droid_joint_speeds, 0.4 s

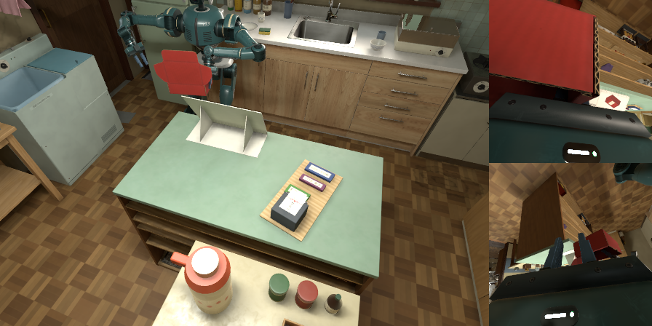R joints 108 87 -102 119 -65 66 -36, 397 -283 1030, 24 54 -81, -91 42 1, 30. L joints 84 47 -92 134 -132 91 -86, 426 161 956, 56 8 -82, -11 99 2, 9. Torso joints 388. Base. Camera 1860 807 1945, -65 -19 -74, -27 96 -1

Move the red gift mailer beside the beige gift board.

[0.00, 0.00, 0.00, 0.00, 0.00, 0.00, 0.00, 0.73, 0.00, 0.00, 0.00, 0.00, 0.00, 0.00, 0.00, 1.00, 0.000, 0.004, 0.068, -0.010]
